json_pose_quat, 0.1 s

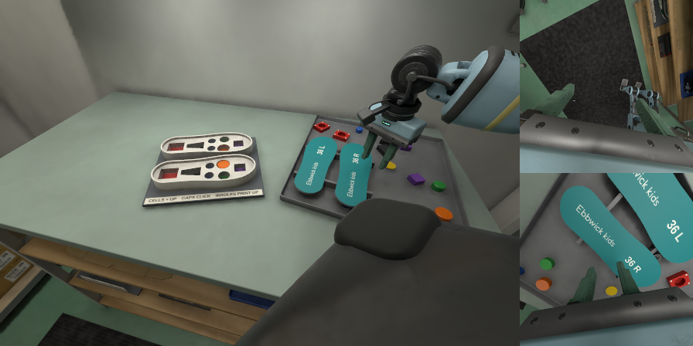R 313 -541 73, 0 1 -100, 100 -10 0, 38. L 358 480 321, 0 0 -100, 0 -100 0, 110. Base. Head -41 44. Camera 187 -55 423, 54 -48 -69, -66 -75 0
{"right": {"position": [0.313, -0.541, 0.073], "rotation": [0.005, -0.741, -0.672, -0.002], "gripper": 0.038}, "left": {"position": [0.358, 0.480, 0.321], "rotation": [0.000, -1.000, -0.001, -0.002], "gripper": 0.110}, "base": [0.000, 0.000, 0.000], "head": [-0.724, 0.762]}

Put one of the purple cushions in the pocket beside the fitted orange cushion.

{"right": {"position": [0.275, -0.580, 0.073], "rotation": [0.005, -0.789, -0.615, -0.003]}, "left": {"position": [0.359, 0.480, 0.320], "rotation": [0.000, -1.000, -0.001, -0.001]}}
